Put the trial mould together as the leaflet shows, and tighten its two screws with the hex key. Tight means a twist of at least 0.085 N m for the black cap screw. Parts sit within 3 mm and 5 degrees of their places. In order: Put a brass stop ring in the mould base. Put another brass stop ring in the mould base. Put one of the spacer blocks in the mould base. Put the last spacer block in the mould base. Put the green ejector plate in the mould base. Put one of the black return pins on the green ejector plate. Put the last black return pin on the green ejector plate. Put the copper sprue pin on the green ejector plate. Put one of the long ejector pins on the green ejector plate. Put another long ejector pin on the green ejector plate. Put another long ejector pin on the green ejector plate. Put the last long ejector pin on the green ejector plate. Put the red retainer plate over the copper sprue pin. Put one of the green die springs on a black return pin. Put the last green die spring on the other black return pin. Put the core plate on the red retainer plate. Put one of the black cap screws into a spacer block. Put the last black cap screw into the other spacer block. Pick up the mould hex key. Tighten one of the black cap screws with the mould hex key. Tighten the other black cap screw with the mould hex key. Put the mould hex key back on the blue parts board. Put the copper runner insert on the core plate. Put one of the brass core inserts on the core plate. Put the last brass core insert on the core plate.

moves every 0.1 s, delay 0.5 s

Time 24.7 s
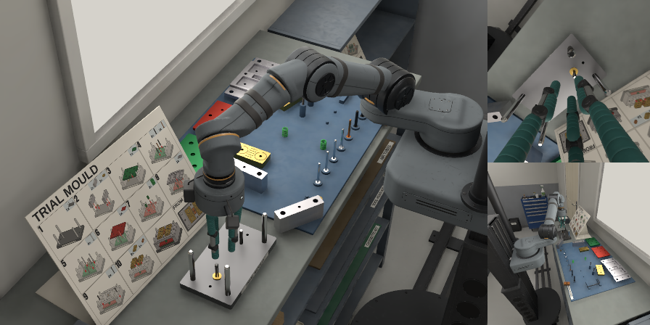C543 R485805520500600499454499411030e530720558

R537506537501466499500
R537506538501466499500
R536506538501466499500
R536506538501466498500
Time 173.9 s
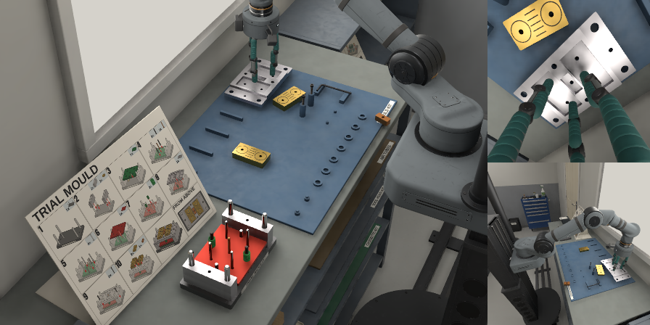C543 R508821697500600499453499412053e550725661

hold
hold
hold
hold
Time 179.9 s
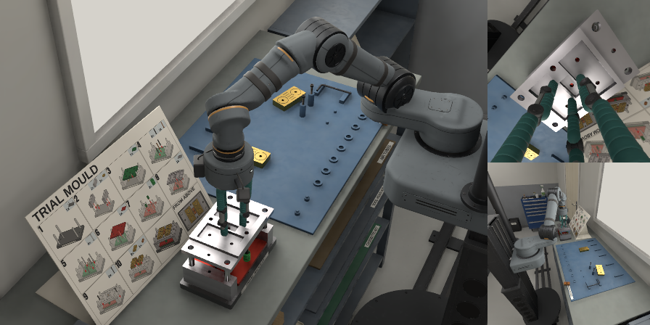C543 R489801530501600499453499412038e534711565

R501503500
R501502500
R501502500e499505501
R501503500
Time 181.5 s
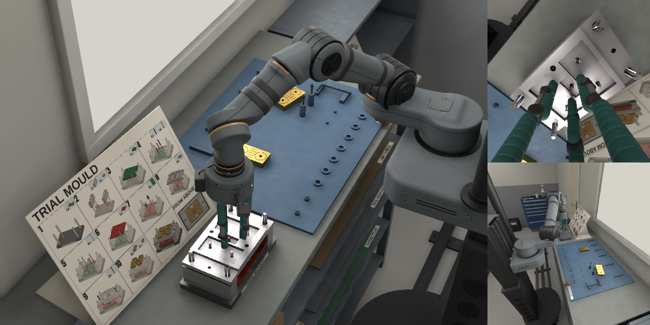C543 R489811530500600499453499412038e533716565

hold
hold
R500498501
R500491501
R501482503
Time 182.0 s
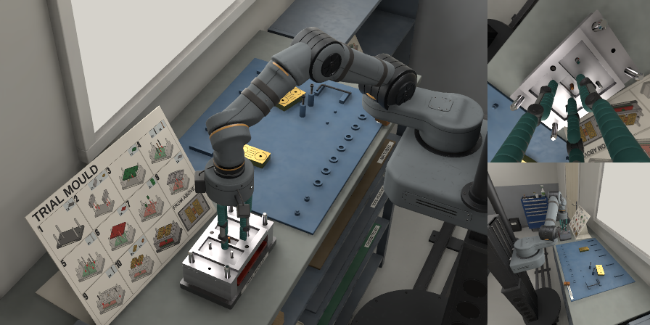C543 R489812530501600499453499412039e532716564

R505474513
R510472525501500500480
R515482539
R518495547500500500500
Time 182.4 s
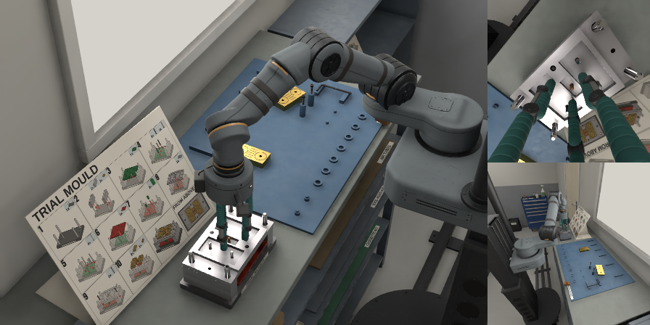C543 R489811530501600498453499412047e532716565

R518502551
R519503551
R519502551
R519502551
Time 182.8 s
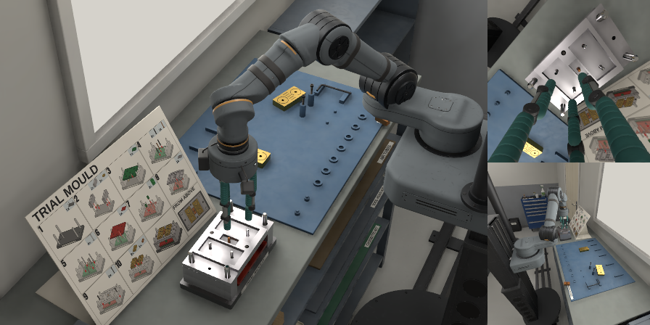C543 R492800538500600498453499412044e536709570

R518502551501500499500
R518502551
R519502551
R519502551
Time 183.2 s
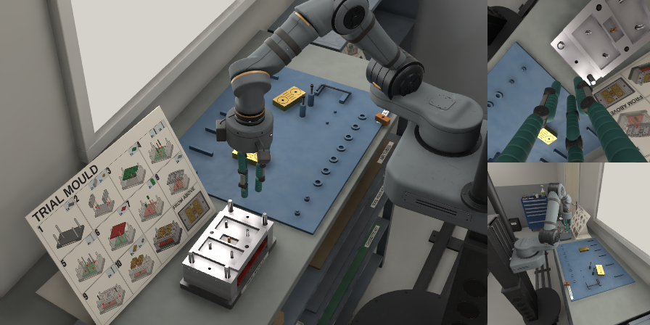C543 R500801560500600498453498412027e546702586

R518502551
R518503551501500500500
R518502551
R519502551
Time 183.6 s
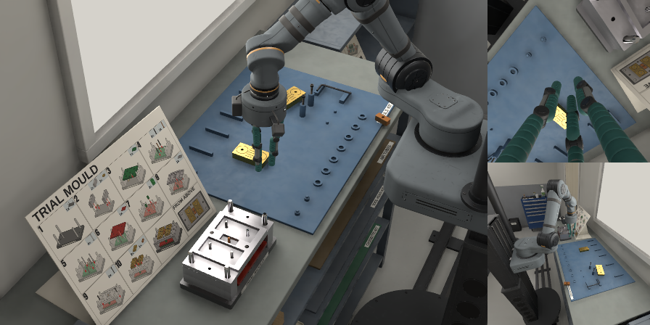C543 R509802586500600498453499412027e557696604

R519502551
R518502551
R518502551
R518502550
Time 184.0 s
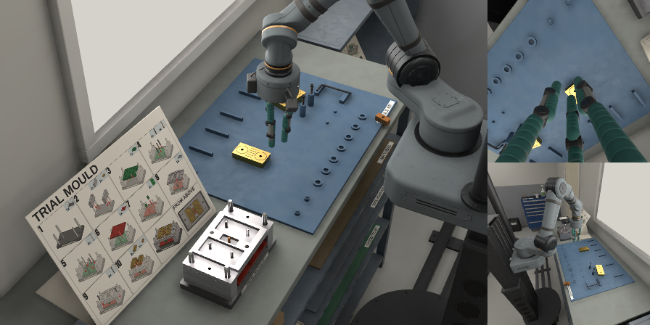C543 R517803606500600498453498412027e564695613

R518502551e514504523
R518503551e513505523
R518504547e510505521
R515506541
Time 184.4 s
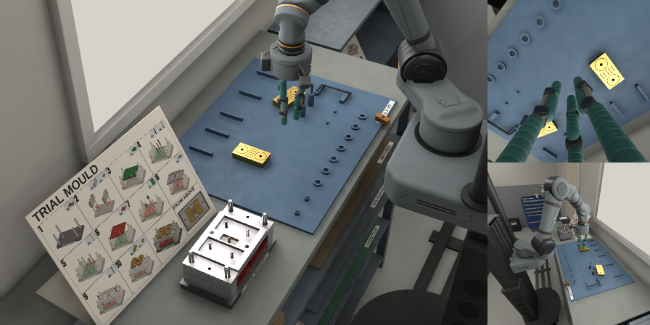C543 R525804628500600498453498412027e572693623

R509510527
R505511514
R502506506
hold
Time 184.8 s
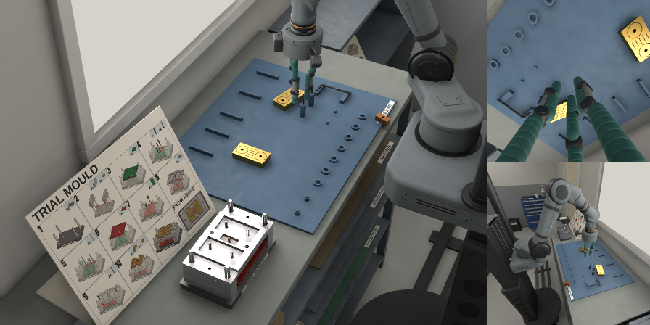C543 R533805651500600498453498412027e578695633

R500500500501500500500
hold
R499500499
hold
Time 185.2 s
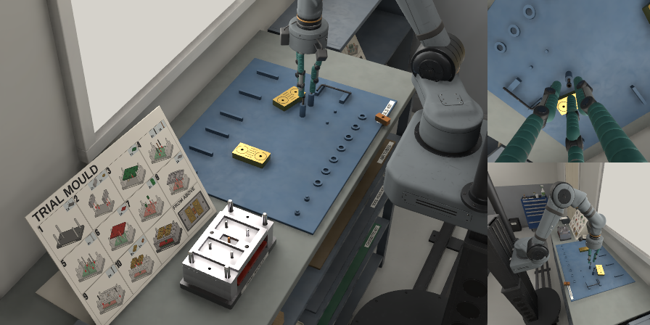C543 R537809661500600498453498412027e579697640

hold
R500503500
R499508500
R498512500
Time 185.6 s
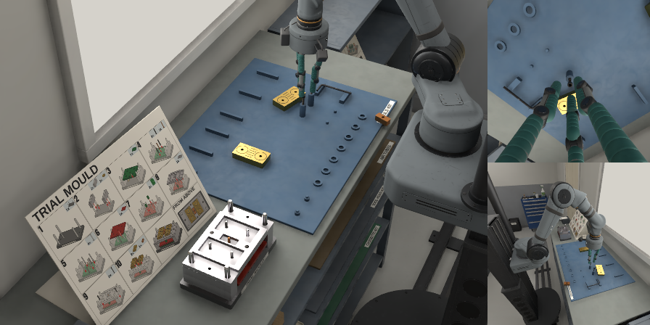C543 R537809661500600499453499412027e579697640

R499512500
R500508500
R500503500500501500500
hold
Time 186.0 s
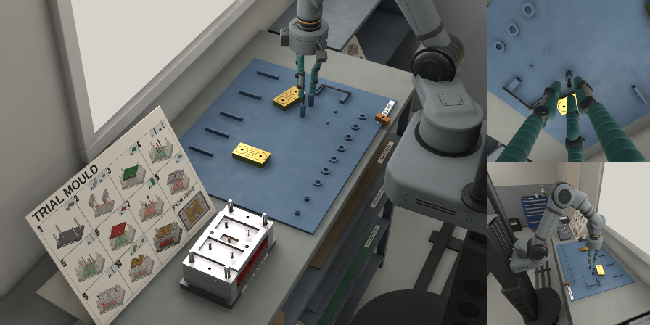C543 R537810661500600499453499412027e577698641

R500500500500500500473
hold
hold
hold
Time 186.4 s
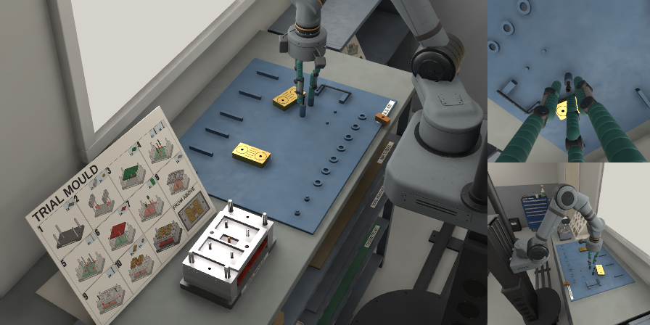C543 R537814661500600499453499412027e576700642

hold
hold
hold
hold
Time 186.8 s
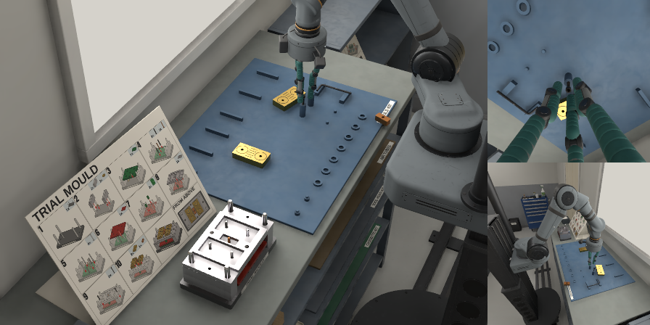C543 R537814661500600499453499412015e575700642

hold
hold
R500492500
R500482500
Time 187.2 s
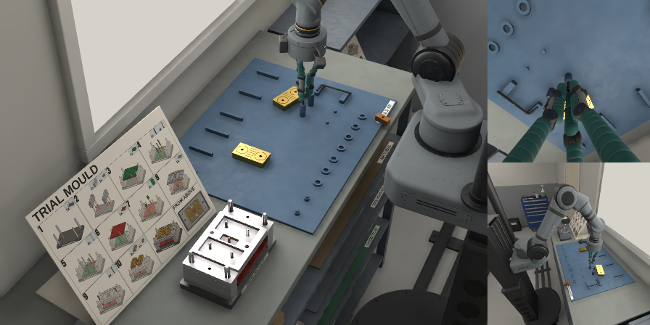C543 R537814661500600499453499412009e575700642

R500469500
R500460498
R495462486
R489470473
R484482461500501499500
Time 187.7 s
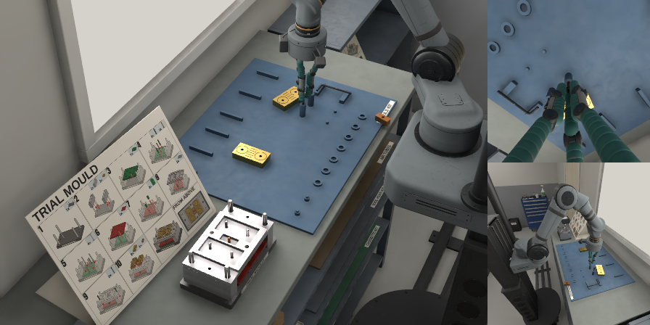C543 R537812661500600499453499412008e577698641

R481491452
R481496450
R481497450499501500500
R481498450
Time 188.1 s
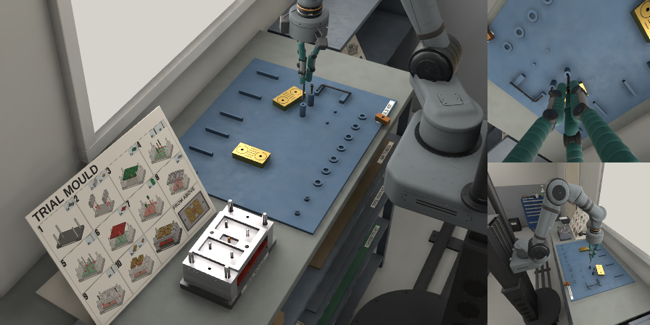C543 R536797659499600499453499412008e583694636

R481498450499501500500
R481498450
R481498450499501500500
R481498450
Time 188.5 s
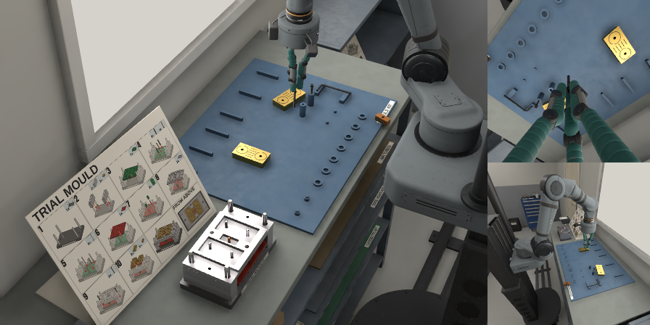C543 R528792639500600500452500412008e580691627

R481498450500501500500
R480497450500501501500e480507479
R481497451499501501500
R482498452
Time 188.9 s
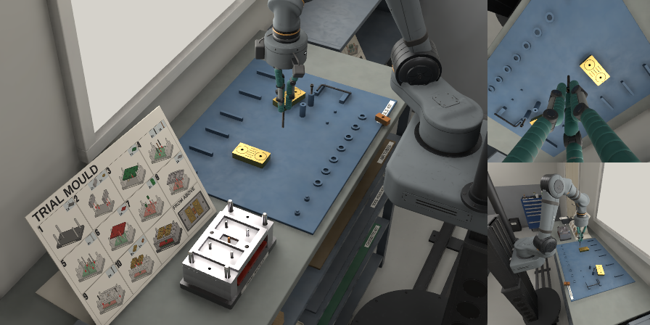C543 R520791617501600499450500413008e573691619

R481498451499501500500
R480498450
R480498450500501501500
R481498451
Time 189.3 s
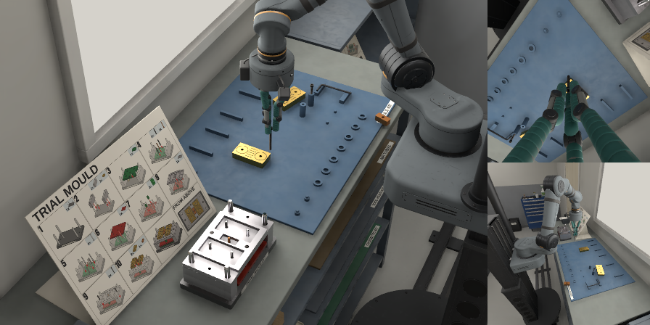C543 R511790595501600500449500414008e564693609

R482498451499501501500
R481498450
R480498450
R481498451500501501500
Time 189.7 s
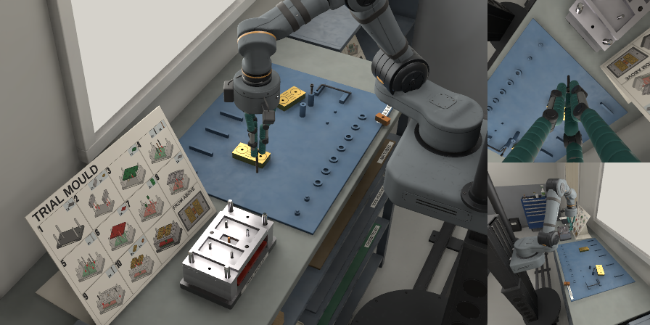C543 R502789573501600499448500415008e553697597

R481498451
R481498450499501501500
R480499451
R481501454500501501500
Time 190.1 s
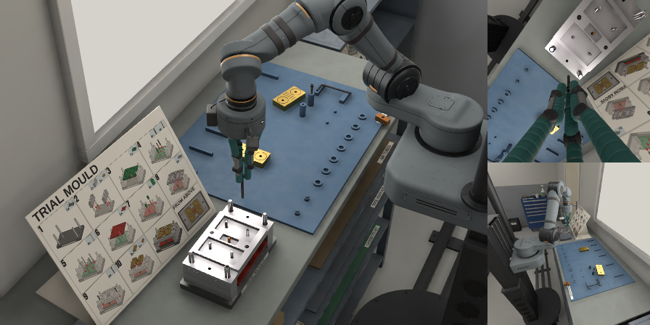C543 R494788551501600499446500416008e543702582

R484504458500501501500
R488506470
R492507483
R496505494
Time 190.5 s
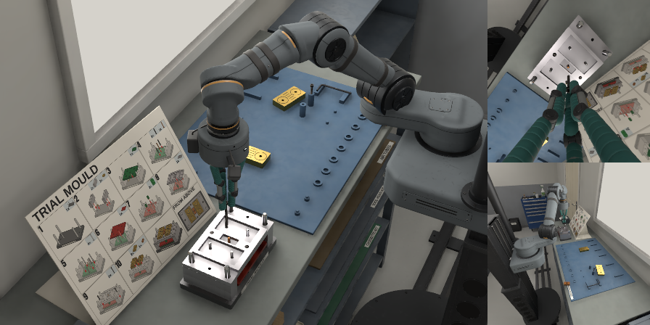C543 R485787529501600499445500416008e533709564

hold
hold
hold
hold
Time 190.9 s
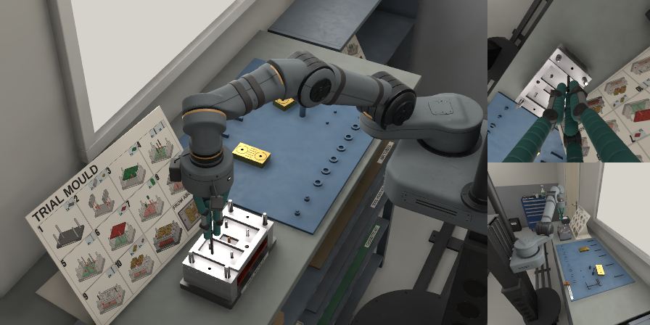C543 R478789510501600499444500417008e525720545

R500502500
R500504500
R501506500
R501506499
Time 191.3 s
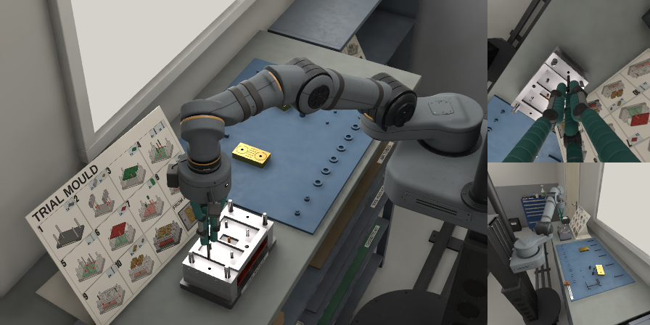C543 R477790510500600499444499417008e525721545

R500505499
R500505500
R500506500500500501500
R500506500
